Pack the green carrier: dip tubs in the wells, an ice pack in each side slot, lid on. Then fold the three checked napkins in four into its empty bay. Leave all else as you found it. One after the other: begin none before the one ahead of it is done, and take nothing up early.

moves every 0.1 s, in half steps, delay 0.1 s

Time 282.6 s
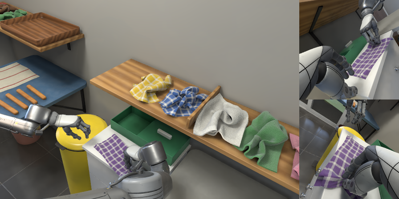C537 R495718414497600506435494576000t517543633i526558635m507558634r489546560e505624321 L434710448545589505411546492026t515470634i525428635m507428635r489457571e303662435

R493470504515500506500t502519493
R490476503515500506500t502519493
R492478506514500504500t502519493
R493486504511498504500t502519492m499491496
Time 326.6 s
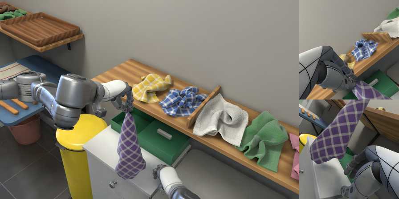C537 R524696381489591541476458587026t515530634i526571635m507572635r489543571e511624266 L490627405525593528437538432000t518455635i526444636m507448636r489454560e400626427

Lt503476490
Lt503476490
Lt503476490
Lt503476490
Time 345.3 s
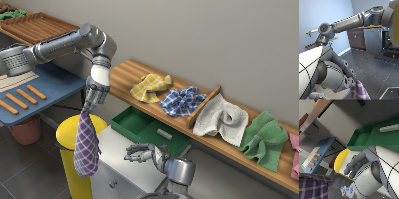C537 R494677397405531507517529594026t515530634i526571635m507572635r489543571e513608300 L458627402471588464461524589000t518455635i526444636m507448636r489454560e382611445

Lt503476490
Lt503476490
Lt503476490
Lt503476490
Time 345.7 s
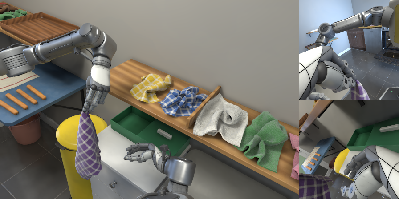C537 R494677397405531507517529594026t515530634i526571635m507572635r489543571e513608300 L458627402470588464461524589000t518455635i526444636m507448636r489454560e382611445

Lt503476490
Lt503476490
Lt503476490
Lt503476490
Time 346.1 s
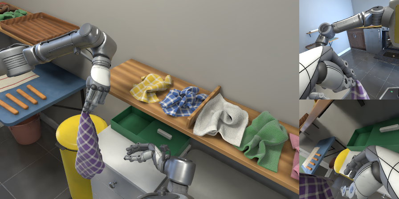C537 R494677397405531507517529594026t515530634i526571635m507572635r489543571e513608300 L458627402470588464461524589000t518455635i526444636m507448636r489454560e382611445

Lt503476490
Lt503476490
Lt503476490
Lt503476490
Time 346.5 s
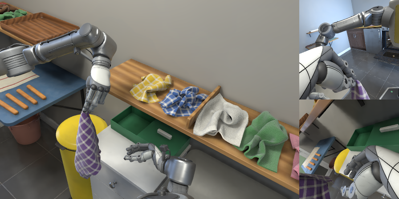C537 R494677397405531507517529594026t515530634i526571635m507572635r489543571e513608300 L458627402471588464461524589000t518455635i526444636m507448636r489454560e382611445

Lt503476490
Lt503476490
Lt503476490
Lt503476490
R496498498500502500500 L496498501t503476490
R495498497502506499500 L493498504502498499500t503476490
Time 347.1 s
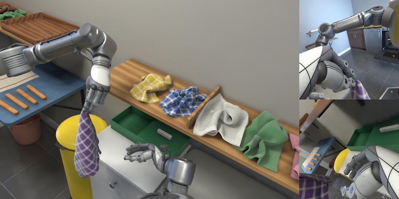C537 R494677397405531507517529594026t515530634i526571635m507572635r489543571e513608299 L458627402470588464461524589000t518455635i526444636m507448636r489454560e382611445

R492498494506514498500 L491498508503496495500t503476490
R491498489510520500500 L489496512505494491500t503476490
R490498488513522500500 L486496514507492486500t503476490
R490498488512524498500 L486496517509492485500t503476490
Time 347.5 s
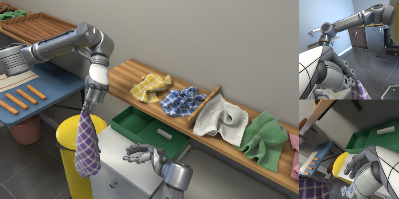C537 R493677396407531519527524593026t515530634i526571635m507572635r489543571e514610289 L457627405476591465459523588000t518455635i526444636m507448636r489454560e377612448

R488500489512524498500e499528449 L485498520509492485500t503476490
R488500489513522500500 L485498520509492485500t503476490
R488500489511522501500 L484498518509490485500t503476490
R490500488510524500500 L485498520509490485500t503476490
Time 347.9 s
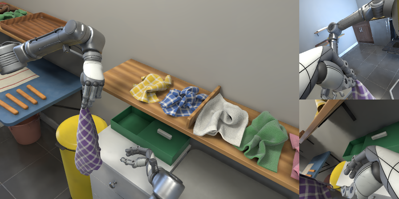C537 R491677394413529539544515588026t515530634i526571635m507572635r489543571e513617277 L454627409490595471456522587000t518455635i526444636m507449636r489454560e369612452

R488500489512524498500 L486498517507492486500t503476490
R488500489512524498500 L486498517507492486500t503476490e466500512
R486502489513524500500 L484498518509490485500t503476490
R484502490513524500500 L484498518509490485500t503476490
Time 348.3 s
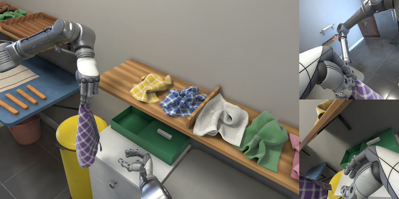C537 R490678393420527553557509581026t515530634i526571635m507572635r489543571e507633262 L453627413500597475453522586000t518454635i526444636m507449636r489454560e361613455

R485500491513524500500 L484498518509492485500t503476490
R484500493513524500500 L485498520509492485500t503476490
R484500493512524498500 L487498519509492485500t503476490
R482502494510524500500 L486500517509490485500t503476490
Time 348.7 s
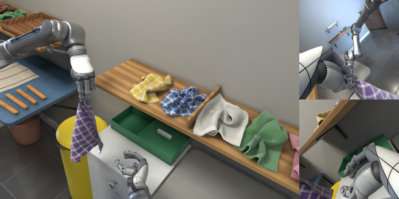C537 R487678391430523568570502571026t515530634i526571635m507572635r489543571e491659251 L451627417512598482450521584000t518454635i526444636m507449635r489454560e353614457

R476502496507526502500 L486498517509490485500t503476490
R472502497506526501500 L485498520509490485500t503476490
R469504500506526501500 L485498520509492485500t503476490
R467504501504526502500 L486500517509492485500t503476490
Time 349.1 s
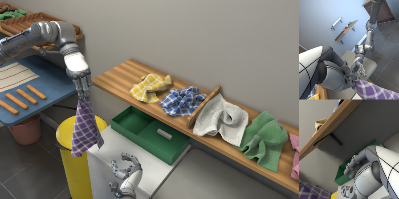C537 R483679390446520582583499555026t515530634i526571635m507572635r489543571e468682250 L449627422524596490446522581000t518454635i526444636m507449635r489454560e345615458

R464504501504526502500 L487500516509492485500t503476490
R463504502504526502500 L489500514507492486500t503476490
R463504502504526502500 L489500514507492486500t503476490
R464504504504526502500 L489498512505494488500t503476490
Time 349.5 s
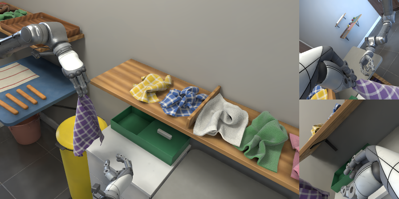C537 R478680391460518590591499540026t515530634i526571635m507572635r489543571e440696257 L447627425533594496444523580000t518454635i526444636m507449635r489454560e338618458

R464504504504526502500 L490498510505494491500t503476490
R466504502504524502500 L494500508505494493500t503476490
R469504500503522500500 L494500505505496493500t503476490
R474502500503520500500 L495498504503498495500t503476490
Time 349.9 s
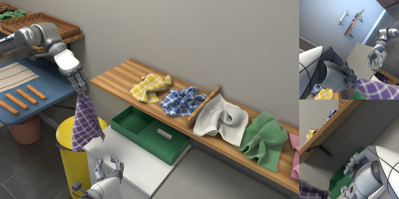C537 R472682391477515596597500523026t515530634i526571635m507572635r489543571e411701267 L446627428539592501442524578000t518454635i526444636m507449635r489454560e333619458

R480502501503516500500e423496535 L498498501502498496500t503476490
R487502500503510500500e457494520 L500500500t503476490
R493500498e484498508 Lt503476490
Re497500503 L500498497t503476490
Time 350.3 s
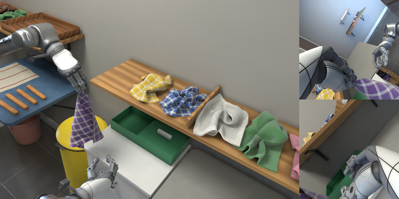C537 R468682392487514598599500513026t515530634i526571635m507572635r489543571e400700272 L445627429542591503442524578000t518454635i526444636m507449635r489454560e332619458

Lt503476490
Lt503476490
Lt503476490
Lt503476490
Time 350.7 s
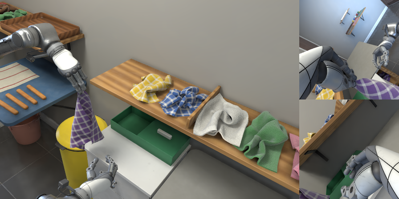C537 R468682392487514598599500513026t515530634i526571635m507572635r489543571e400701271 L445627429542591503442524578000t518454635i526444636m507449635r489454560e332619458

R502500499 Lt503476490
R502500496 L503498495t503476490
Lt503476490
Lt503476490
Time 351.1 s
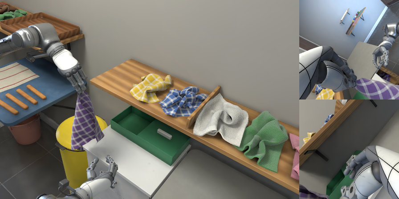C537 R469682391487514598599500513026t515530634i526571635m507572635r489543571e400701271 L446627429542591503442524578000t518454635i526444636m507449635r489454560e333619458

Lt503476490
Lt503476490
Lt503476490
Lt503476490
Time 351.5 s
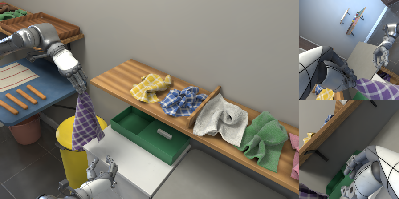C537 R469682391487514598599500513026t515530634i526571635m507572635r489543571e400701271 L446627429542591503442524578000t518454635i526444636m507449635r489454560e333619458

Lt503476490
Lt503476490
Lt503476490
Lt503476490
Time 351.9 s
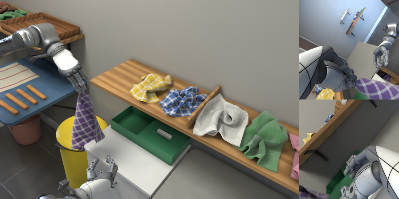C537 R469682391487514598599500513026t515530634i526571635m507572635r489543571e400701271 L446627429542591503442524578000t518454635i526444636m507449635r489454560e333619458

Lt503476490
Lt503476490
Lt503476490
Lt503476490
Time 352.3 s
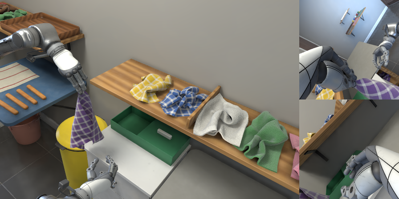C537 R469682391487514598599500513026t515530634i526571635m507572635r489543571e400701271 L446627429542591503442524578000t518454635i526444636m507449635r489454560e333619458

Lt503476490
Lt503476490
Lt503476490
Lt503476490
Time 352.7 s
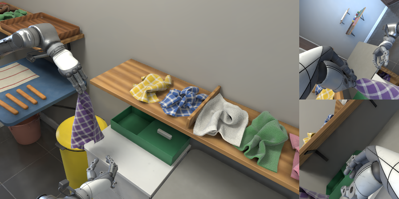C537 R469682391487514598599500513026t515530634i526571635m507572635r489543571e400701271 L446627429542591503442524578000t518454635i526444636m507449635r489454560e333619458

Lt503476490
Lt503476490
Lt503476490
Lt503476490
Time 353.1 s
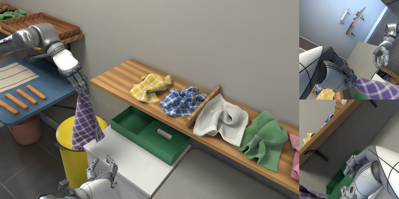C537 R469682391487514598599500513026t515530634i526571635m507572635r489543571e400701271 L446627429542591503442524578000t518454635i526444636m507449635r489454560e333619458

Lt503476490
Lt503476490
Lt503476490
Lt503476490
Re527502488 Lt503476490
Re555504473 Lt503476490
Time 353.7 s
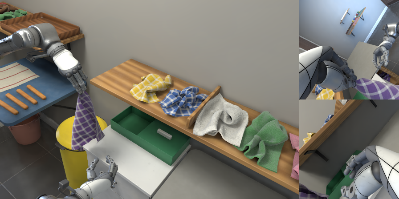C537 R468682391487514598599500513026t515530634i526571635m507572635r489543571e402701270 L445627429542591503442524578000t518454635i526444636m507449635r489454560e333619458

Re572502465 Lt503476490
Re579500464 Lt503476490
Re586496466 Lt503476490
Re591490467 Lt503476490
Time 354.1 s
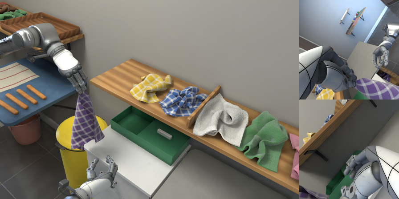C537 R469682391487514598599500513026t515530634i526571635m507572635r489543571e417701262 L446627429542591503442524578000t518454635i526444636m507449635r489454560e333619458

Re601484469 Lt503476490
Re611478471 Lt503476490
Re620470477 Lt503476490
R500498500e629458485 Lt503476490
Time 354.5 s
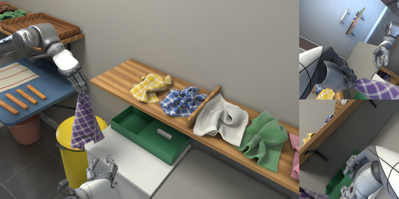C537 R469682391488514598599500513026t515530634i526571635m507572635r489543571e439696256 L446627429542591503442524578000t518454635i526444636m507449635r489454560e333619458

R498498501500500500500t499496500i500504500m500504500e606462496 Lt503476490
R497500505500502497500e553482508 Lt503476490
R490500513501504494500e506504521 Lt503476490
R481502524501508489500e479518535 L496498498t503476490
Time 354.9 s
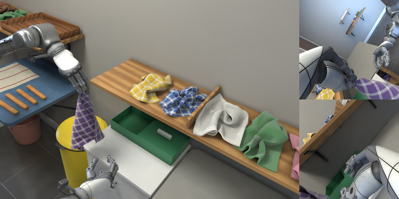C537 R468682393490514599599497511033t515526634i526575635m507576635r489543571e451692257 L446627429541591503442524578000t518454635i526444636m507449635r489454560e332619458

R477504532501510486500 Lt503476490
R477504535501510486500 Lt503476490
R477502535500510484500 Lt503476490
R478504533500512484500 Lt503476490
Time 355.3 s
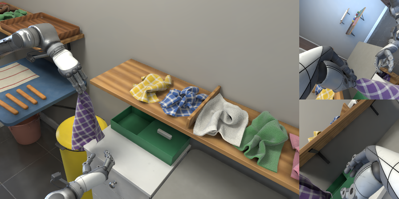C537 R463684401500514599599485502034t515526634i526575635m507576635r489543571e445697266 L446627429542591503442524578000t518454635i526444636m507449635r489454560e332619458

R478504533500512484500 Lt503476490
R479506535502512483500e482510551 Lt503476490
R482504535501510486500e492506550 Lt503476490
R489504537 Lt503476490
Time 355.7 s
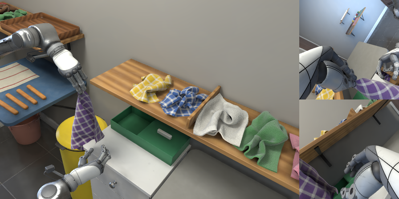C537 R460685408509513599597475494034t515526634i526575635m507576635r489543571e440699276 L445627429542591503442524578000t518454635i526444636m507449635r489454560e332619458

R496502537 Lt503476490
R501504533 Lt503476490
R503502529 Lt503476490
R503502523 Lt503476490
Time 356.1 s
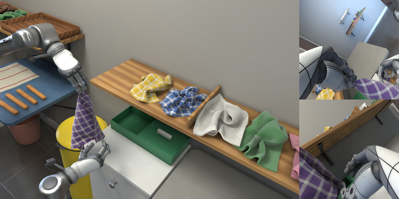C537 R460686416509513599597475494034t515526634i526575635m507576635r489543571e440699284 L445627429542591503442524578000t518454635i526444636m507449635r489454560e332619458

R501500517 Lt503476490
R500500510 Lt503476490
Lt503476490
Lt503476490
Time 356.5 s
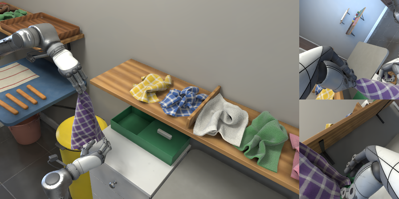C537 R460686419509513599597475494034t515526634i526575635m507576635r489543571e440699287 L445627429542591503442524578000t518454635i526444636m507449635r489454560e332619458

R500498497 Lt503476490
Lt503476490
Lt503476490
Rt500503500i500498500m500497500 Lt503476490
R499496496t501505500i500496500m500495500 Lt503476490
Rm500495500 Lt503476490
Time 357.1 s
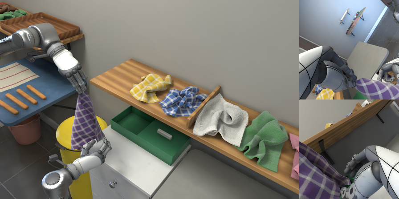C537 R460686419509513599597475494029t515528634i526573635m507573635r489543571e440699287 L445627429542591503442524578000t518454635i526444636m507449635r489454560e332619458

R499496496t501503500i500496500m500495500 Lt503476490
Rt500503500i500496500m500495500 Lt503476490
Ri500496500m500495500 Lt503476490
Rt500503500i500496500m500495500 Lt503476490
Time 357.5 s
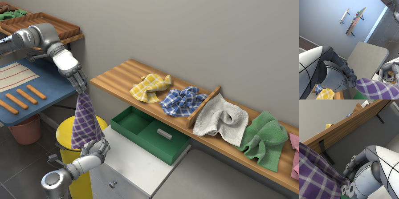C537 R460686418509513599597475494018t516532634i526568635m507566635r489543571e440699286 L445627429542591503442524578000t518454635i526444636m507449635r489454560e332619458

Rt500503500i500496500m500495500 Lt503476490
Rt500503500i500496500m500495500 Lt503476490
Rt500503500i500496500m500495500 Lt503476490
Rt500503500i500496500m500495500 Lt503476490
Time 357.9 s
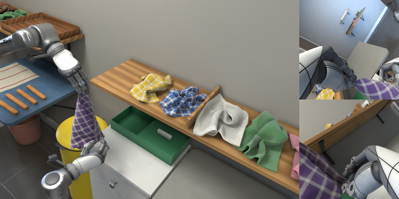C537 R460686418509513599597475494010t516536634i526563635m507560636r489543571e440699287 L445627429542591503442524578000t518454635i526444636m507449635r489454560e332619458

Rt501503500i500495500m500494500 Lt503476490
Rt501503501i500495500 Lt503476490
Rt501503501i500495500 Lt503476490
Rt501504500i500495500m500498500 Lt503476490
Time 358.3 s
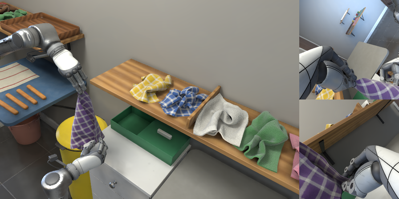C537 R460686418509513599597475494000t517540635i526557636m507554636r489543571e440699287 L445627429542591503442524578000t518454635i526444636m507449635r489454560e332619458

Rt501506500i500495500m500496500 Lt503476490
Rt501506500i500495499 Lt503476490
Rt501506500 Lt503476490
Rt501507498i499497499m499496498 Lt503476490
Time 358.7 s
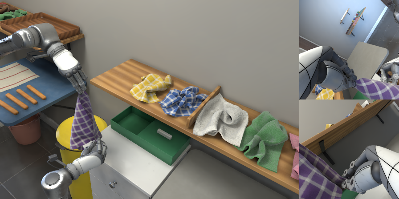C537 R460686418509513599597475494000t517541636i527553636m508554637r489543571e440699287 L445627429542591503442524578000t518454635i526444636m507449635r489454560e332619458

Rt502515495i497493498m499492496r500500498 Lt503476490
Rt503523491i496489496m498488493r500500497 Lt503476490
Rt503527490i496487495m498487493r500500497 Lt503476490
Rt503526490r500500497 Lt503476490
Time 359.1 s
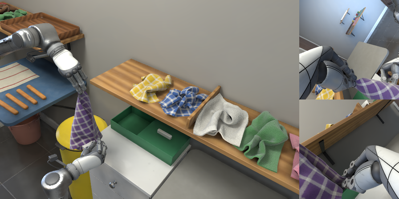C537 R460686418509513599597475494000t517545635i528553635m506551636r489543568e440699287 L445627429542591503442524578000t518454635i526444636m507449635r489454560e332619458

Rt503524490r500500497 Lt503476490
Rt503524490i494489495r500500497 Lt503476490
Rt503523490r500500497 Lt503476490
Rt503523490r500501497 Lt503476490
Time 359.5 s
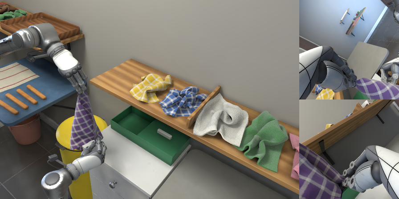C537 R460686418509513599597475494000t518546635i527553635m506551636r489543565e440699286 L445627429542591503442524578000t518454635i526444636m507449635r489454560e332619458

Rt503523491i495488495r500501497 Lt503476490
Rt502523491 Lt503476490
Rt502522491r500501498 Lt503476490
Rt502522491 Lt503476490
